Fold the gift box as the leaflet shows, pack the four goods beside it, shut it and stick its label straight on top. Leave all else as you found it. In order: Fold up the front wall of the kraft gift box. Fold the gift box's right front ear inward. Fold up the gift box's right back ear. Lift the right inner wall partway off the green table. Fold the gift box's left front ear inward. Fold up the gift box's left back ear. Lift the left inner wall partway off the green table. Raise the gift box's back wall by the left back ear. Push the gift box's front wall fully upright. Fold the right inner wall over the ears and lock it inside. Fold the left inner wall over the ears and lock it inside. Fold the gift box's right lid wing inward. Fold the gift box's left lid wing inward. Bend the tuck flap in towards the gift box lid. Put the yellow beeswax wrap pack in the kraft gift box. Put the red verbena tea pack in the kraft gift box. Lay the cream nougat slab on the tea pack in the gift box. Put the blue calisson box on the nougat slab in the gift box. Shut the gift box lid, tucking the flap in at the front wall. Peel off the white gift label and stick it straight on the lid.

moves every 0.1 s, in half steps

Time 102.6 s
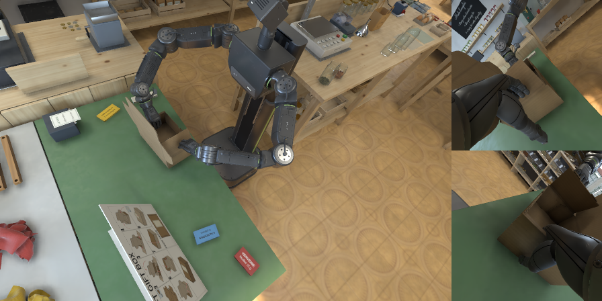C557 R449756439498600499568501427005t513533603i518550604m504550604r490551601l476550592e457685517 L496733390487598514567519428068t513511603i518431605m504429605r490426602l476421590e589698371

L447522539512504512500t500488502i499503500r500505500l501510502
L455530535514502512500t500488501r500504500
L467536527512500512500t500487500
L474540521508500508500t500489500
L482540514500500500500t500497500i500499500m500501500
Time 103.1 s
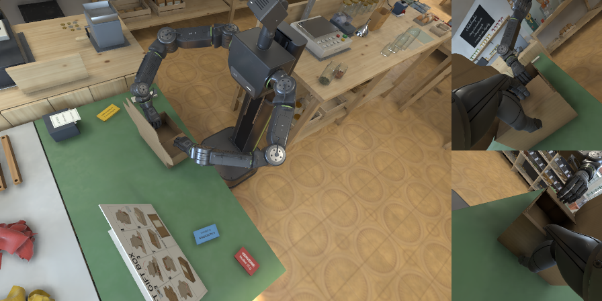C557 R449756439497600500568501427005t513532603i518549604m504550604r490550601l476550592e457684517 L489738396480596522564530429048t513493605i518432606m504432605r490431602l477430592e584703374

L488542510490500490500t500490500i500506499m500504500
L490542508482500484500t501482498i500511498m500506499
L492544506476500479500t501487499i500515498m500507499r500509500l499511500
L492544508471500475500t500503500i500494501m499496501r499500500l499500500
L490546508467500471500t499505500i500491501r500499500l500498500
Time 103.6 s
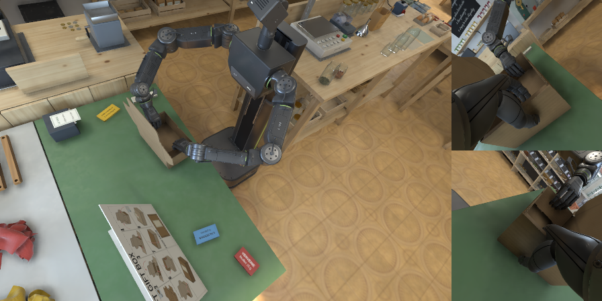C557 R449756439497600500568501427005t513532603i518549604m504550604r490550601l476550592e457684517 L488746397491599509567513426038t513487604i518437605m503436605r489435602l476434592e579703374

L490542506467498469500t499505500i500487501m500494501
L490534504467498471500t499503500i500493500
L494526502473500477500t500501500r500499500
L494518502480500482500t500499500i500501500e468482505
L496512502488500488500t500497500i500499500r500501500l500501500
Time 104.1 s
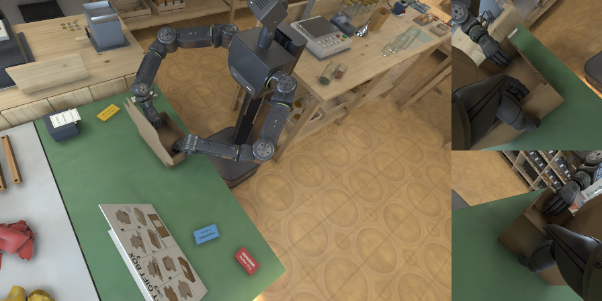C557 R449756439497600500568501427005t513532603i518549604m504550604r490550601l476550592e457684517 L488751397508599491567488427049t512491604i518428606m504431605r490432602l477430592e571700376

Lt501491500i500503500m500502500r500503500l500503500
Lt501490500i500503500
Lr500502500
Lm500502500
hold
Lt500493500i500502500m500503500r500502500
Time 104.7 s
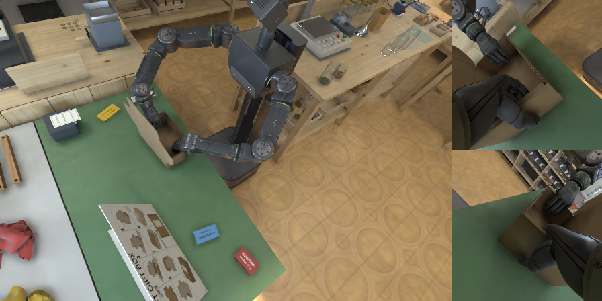C557 R449756439498600500568501427005t513532603i518549604m504549604r490550601l476550592e457684517 L488751397509599490567486427043t513486604i518430606m504431605r490433602l477433592e570699376

L496506502500500500500t500493499m500504499
L498508500t500492499i500503500r500503500
L500508498502500502500t500491499i500503500m500504499
L500510496504500502500t500490499i500504500
L502508494504500504500t500490499
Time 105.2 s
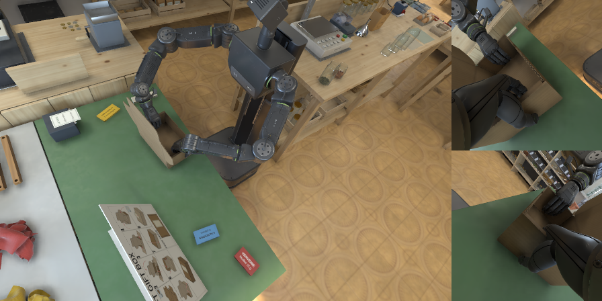C557 R449756439498600500568501427005t513532603i518549604m504549604r490550601l476550592e457684517 L489752396508599491567488427036t512482604i518433606m504434605r489435602l477433592e571699375

L502508494504500504500i500503499
L502508494504500504500t501486497i500509498m500508499r500505499l500502500
L502508494506500504500t501486497i500510499m500509499l500506500
L502508494506500504500t501485497i500509499m500509499r500503500
L502508494506500504500t501484496i500507499m500507499r500502500l500505500
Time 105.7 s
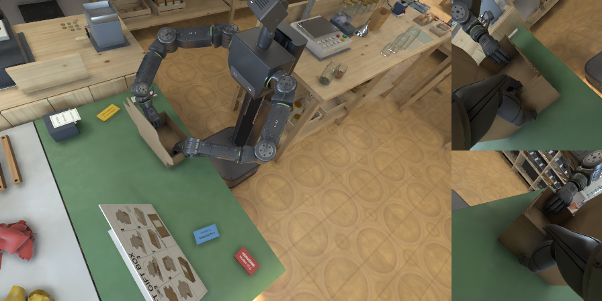C557 R449756439498600499568501427005t513532603i518549604m504549604r490550601l476550592e457684517 L489752395505600494567492426025t513476604i518439605m504439605r489439602l477438592e573700375

L502508492504500504500t501483495i500509498m500508498r500502500l500504500
L504508492504500504500t501482494i500510498m500510498r500503499
L504508492506500504500t501482494i499511498r500504499l500503500
L504510490506500504500t501481494i499512497m500511497
L504510490i499513497
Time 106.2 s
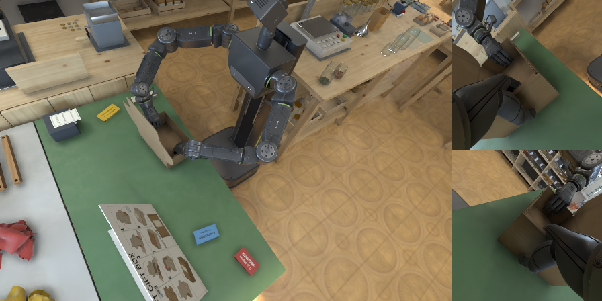C557 R449756439498600500568501427005t513532603i518549604m504549604r490550601l476550592e457684517 L490752394502600497567497426021t513473603i517439605m503439605r489440602l477442592e575701375

L506512488504500504500t502481493i500514496m500512496
L506512488504500504500
L506512488t502480492i500515496m500513496r501505499l500502500
L504508490504498502500
L502504494t501482493i499515496m501512497r500504499
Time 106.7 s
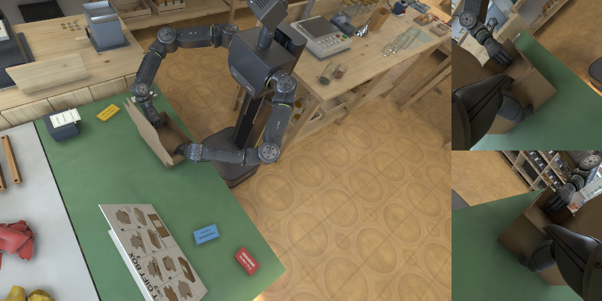C557 R449756439498600500568501427005t513532603i518549604m504549604r490550601l476550592e457684517 L491753393500600499567499426009t513466601i518444604m503444604r490443601l477444592e577702375

L498502496t502482492i499514496m501511497r500504499l500502500
Lt502483492i499513495m501511496r500501500l500503500
Lt502482492i500514495m500512496
Lt502482491i500514495r500501500l500502500
Lt502481491i500515495l500502500
Lt502480490m501513494l501503499
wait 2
L498514498t501483492i499513495m500512495
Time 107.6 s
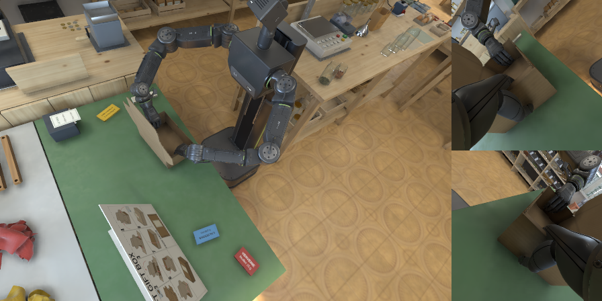C557 R449756439498600500568501427005t513532603i518549604m504549604r490550601l476550592e457684517 L491753393500600500567500426004t513464602i518448604m504448604r490446601l477447592e578702375

L498524498t501486495i499512496m500511496r500500501l500501500
L498532500t500488496i499510497
L500540498t500489496i499509497m500510496
L500542498i499507498m500508497r500501500
L502544496t503484493i500505498m500504499l500501500
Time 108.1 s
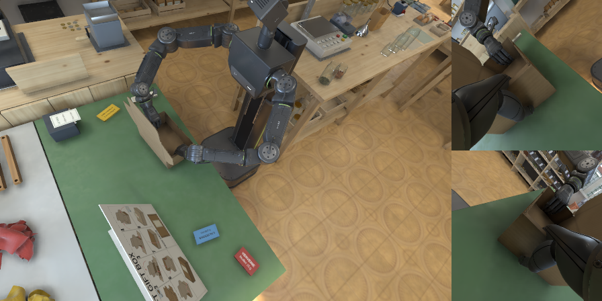C557 R449756439498600500568501427005t513532603i518549604m504550604r490550601l476550592e457684517 L491755393498600500567501426004t512467603i517450604m503450604r490446602l477448592e578703375

L502548496t503485493i500505498
L502552496m500503499r500501500
L502552496t502485494l501501500
hold
L504550496504500494500t502486494r500501500
R494506496500500500500 L494506496500500498500i499504499
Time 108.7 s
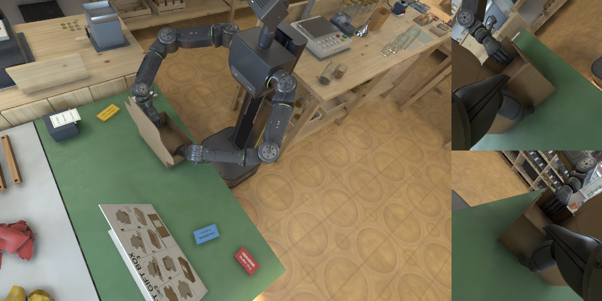C557 R449756439498600500568501427005t513532603i518550604m504550604r490550601l476550592e457685516 L490755393497600498567501426005t513467603i518450603m503450604r490448602l476449592e577704375

Ll501501500
L494506496502500500500r500501500
R496508498500500498500
L496508498
R500502500500500500500 Lr500501500
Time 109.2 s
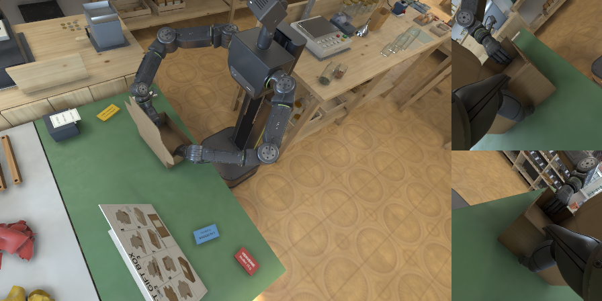C557 R448755439497600500568502427005t514532603i518550604m504550604r490550601l477550592e457684517 L490755393497600498567500426005t513467603i517450604m503449604r490448602l476450592e578704375

hold
R500502500t500514494
Rt500515494i499495499m500495499l500499500 Lr500501500
R500500500500500500500i499494498
Rm500495498
Rl501499499 Lr500502500
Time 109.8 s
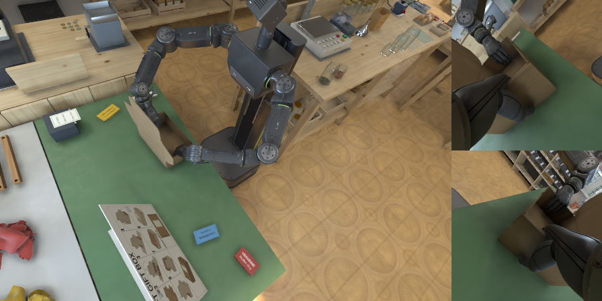C557 R448755438497600500568503427005t513532603i517550604m504550605r490550601l476549592e457684517 L490755392497600498567500426005t513467603i517450604m503450604r490449602l476450592e578704375

hold
Rt501514494i500495498l501499500 Lt501484494
Rt500506498i500498499m500498499 Lt503475487i500510496m500507497r500504499
Rt500499500i500501500m500501500r500501500l500500501 Lt504472485i500512495
Rt500499500l500501500 Lt504471484i500513495m501508497r500504498l501502499
Rt500499500i500502500m500502500r500502500l500502500 Lr501505498
Rt500498500i500502500m500502500r500503500l500503500
Rt500496500i500504500m500504500r500505500l500505500 Lr501504499l500501500
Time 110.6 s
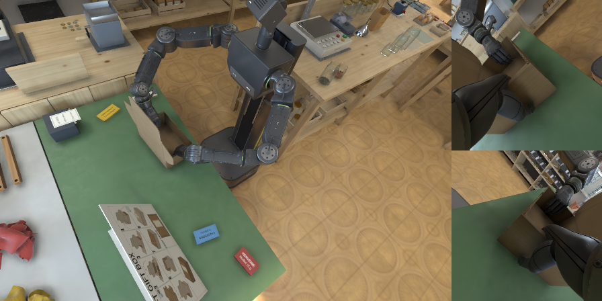C557 R448755438497600500568502427010t513529604i517552604m504552605r490553601l477551592e457684517 L489755392497600498567500426004t514467603i518451604m504450604r490450602l477450591e578704375

Rt500487500i500511501m500510500r500510501l500511500
Rt500483501i500516501m500513500r500513501l500517500
Rt500480501i500520501m500517500r500517501l499520500
Rt500480500i500520500m500519500r500515501l500518498
Rt500480500i500518500m500519500r500518500l501515496
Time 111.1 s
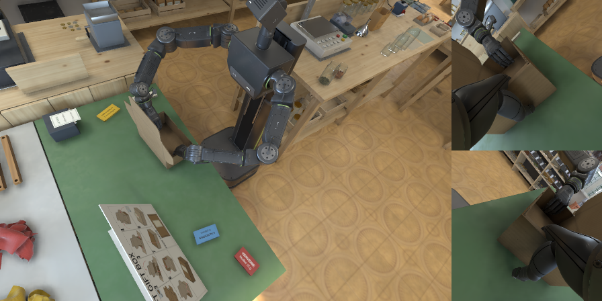C557 R448755438497600500568502427057t513505605i517577606m504574605r490573603l476576591e457684517 L489755392497600498567500426004t514467603i518451604m504450604r490450602l476450592e578704375

Rt500482499i500517498m500519500r500518499l502512495
Rt500487499r500512499l501508496 Ll501502500
Ri500503499r500507499l500507496
Rr500503500l499504498
hold
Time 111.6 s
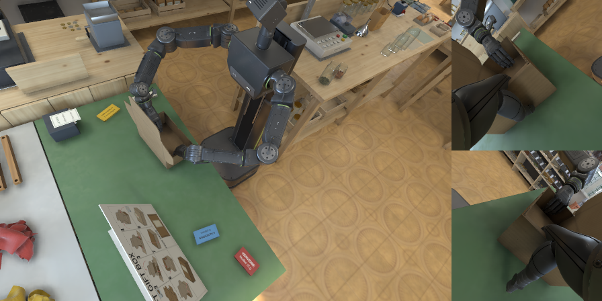C557 R448755438497600500568502427080t513490603i517589604m504589605r490589602l477586587e457684517 L489755392497600498567500426004t514467603i518451604m504450604r490450602l477450592e578704375

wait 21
Lt505471483i499512495r500505498
hold
hold
hold
hold
hold
hold
hold
hold
hold
hold
hold
hold
R500484502500500498500 L502512500
R500460502500500496500 L502516500
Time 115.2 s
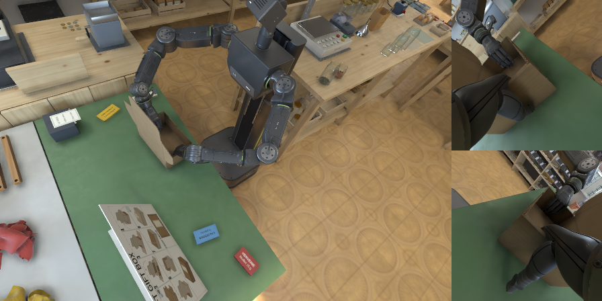C557 R448755438497600500568502427080t513489603i517589604m504590605r490590602l476588586e457683517 L489755392497600498567500425004t514467603i517450604m504450604r490450602l477450592e577704375

R500428504
R500404506
R500392510502506498500e493442526
R496388514504512494500e495440532 Lt503472484
R490402518504522488500e497448528
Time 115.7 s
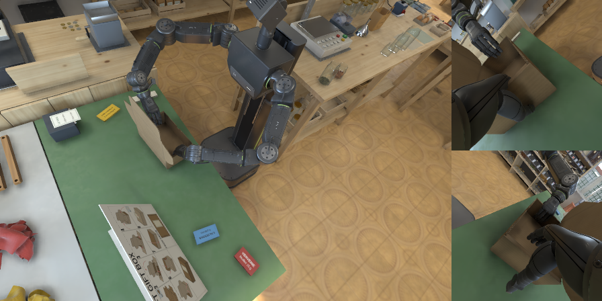C557 R448738440499600500566501425080t513489603i517589604m504590605r490590602l476588586e456675522 L489755392497600498567501425004t514467603i517451604m504450604r490450602l477450592e577704375

R484426522506532484500
R481450524508538480500
R479468524510542478500
R477478525509544476500
R477484525507546476500
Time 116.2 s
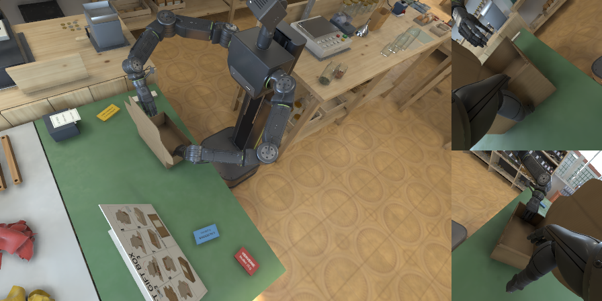C557 R445727445512599504546498411080t513489603i517589604m504590605r490590602l476588586e455670528 L489755392497600498567501425004t513467603i517451604m504450604r490450602l476450592e577704375

R477486525507546476500
R476488523507544476500
R476488521505544476500
R474490521503544476500e503492526
R472490519501544476500e503494526
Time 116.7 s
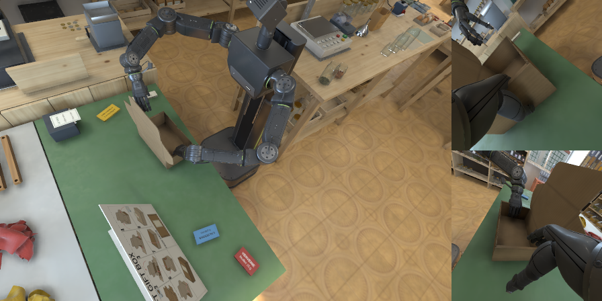C557 R441724449529596502517497402080t513489603i517589604m504590605r490590602l476588586e456670535 L489755392497600498567500425004t513467603i517451604m504450604r490450602l476450592e577704375

R472492519501544476500
R470492517499544476500
R470494515499544474500
R470496513497544474500
R470496513495544474500
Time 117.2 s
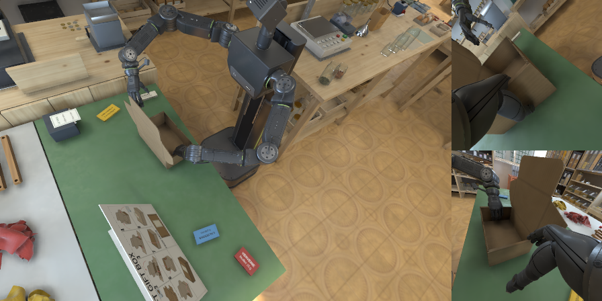C557 R436723452544589491487496401080t513489603i517589604m504590605r490590602l476588586e457670540 L489755392497600498567500425004t513467603i517451604m504450604r490450602l476450592e577704375

R470498511493544474500
R468498509493544474500
R468498507493544474500
R468498507493544476500e507522526 Le498508504
R466500505491544476500e504526522
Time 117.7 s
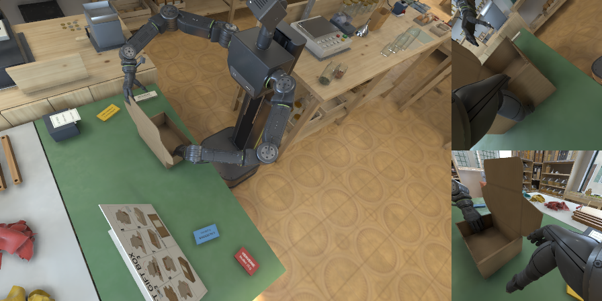C557 R430722453553580472458497410080t513489603i517589604m504590605r490590602l476588586e458672545 L489755392497600498567500425004t513467603i517451604m504450604r490450602l476450592e577704375

R464502499491544476500e504526516
R458510481494538478500e500530492
R451520455494530482500e491536454
R471524437496520488500e487532438
R500520426
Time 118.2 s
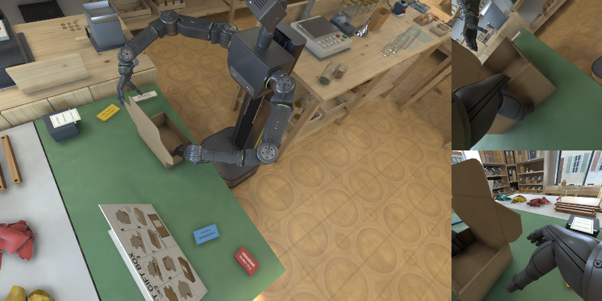C557 R422723450556571457438501421080t513489603i517589604m504590605r490590602l476588586e457678542 L489755392497600498567500425004t513467603i517451604m504450604r490450602l476450592e577704375

R535512443500502498500
R557504471500496500500
R570498501500492502500
R576496518500488502500
R582496516500486500500i501500500
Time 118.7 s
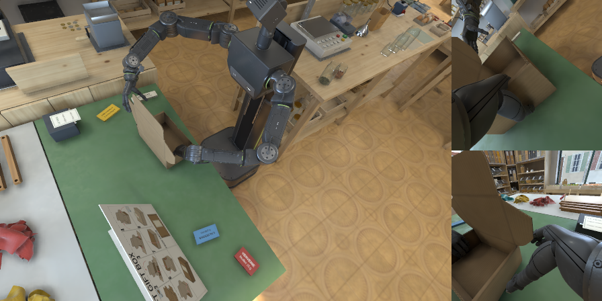C557 R431725443556570457438501421080t513489603i517590604m504590605r490590602l476588586e457678543 L489755392497600498567501425004t513467603i517451604m504450604r490450602l476450592e577704375

R586496502500484500500
R584496480e500486504
R577494458500496500500i502496502e496480486
R563494439500506498500i502496502e489470462
R546492423500512498500
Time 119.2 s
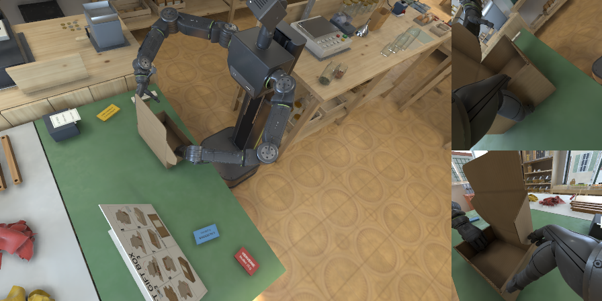C557 R446724440558570459442501419080t513489603i517590604m504590605r490590602l476588586e457675545 L489755392497600498567501425004t513467603i517451604m504450604r490450602l477450592e577704375

R528496413500518500500i502497501
R510498410500520500500
R496502414500520500500
R486506422500520500500i501502499
R487506442500516502500i501503499
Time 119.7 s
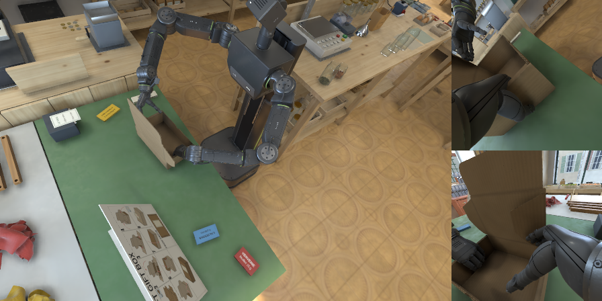C557 R448724424553570452432501426080t513489603i518585605m503589605r490590602l476588586e456668530 L489755392497600499567501426003t514466603i517450604m504450604r490451602l477451592e577704375

Ri500504498
R500498502500500502500
R511494536500490500500i499502499
R513492570500480500500i499498501
R510496594500476500500i499497501 L504514502
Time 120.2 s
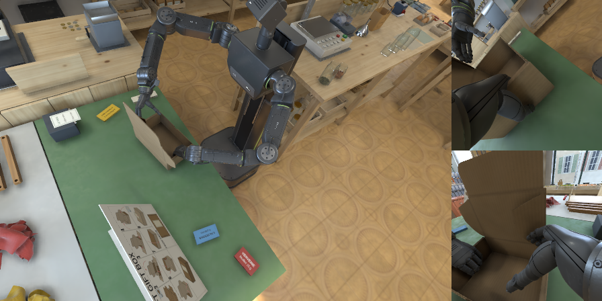C557 R448724424553570452432501426080t513489603i518587604m504590605r490590602l476588586e456668531 L489755392497600499567501426003t514466603i517450604m504451604r490452601l477452592e577704375

R494500606500474500500i500496502e512550600
R476504609500474500500i500497501
R484504608500478500500i500501500
R512502608i500504499
R536500597i500505498
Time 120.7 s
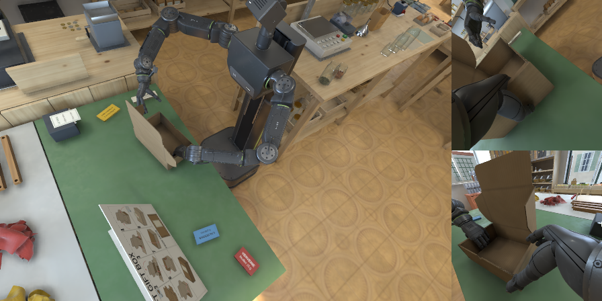C557 R447724445559570461444501417080t513489603i518585605m504590605r490590602l476588586e459676549 L489755392497600498567501426003t514466603i517450604m504451604r490452601l477452592e577704375

R546500579
R537500553
R523500530i500503499
hold
hold
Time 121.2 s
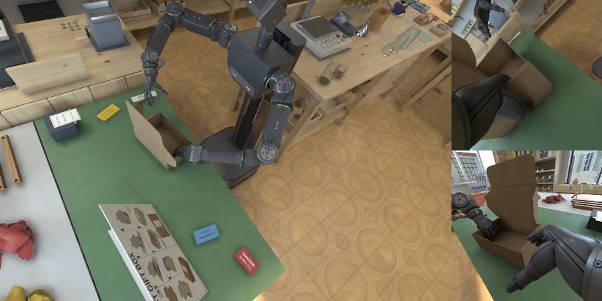C557 R453724455559570461445501417080t513489603i517586605m504590605r490590602l476588586e463675560 L489755392497600498567501426003t514466603i516450604m504451604r490452601l477452592e577704375

hold
hold
R488500486500498500500 L502520500500500498500t503474486r500502499
R471500473500496500500 L500524500498500496500t502477488i500510496m500506498
R459500461 L498530500498500494500t502479490i501509497m500505498r500502500l500499500
R451500457500494500500e479506444 L496534500498500492500t502481491i501507497r500501500
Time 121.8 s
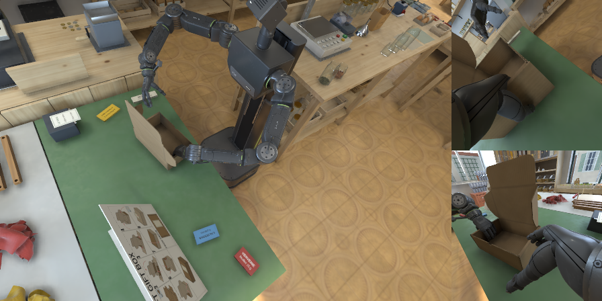C557 R450724453560570462446501416080t513489603i518589604m504590605r490590602l476588586e461676556 L489755392498600497567499426003t514467603i517450604m504451604r489452601l477452592e576704376

R449502453500494500500e479506438 Lt501482492i500507498m500504499
R447502453500494500500 L498534498t501482492i500506498
R445502451500494500500 Lt501483493i500505499r500501500l500501500
R451502451 Lm500503499
R471502447500494500500
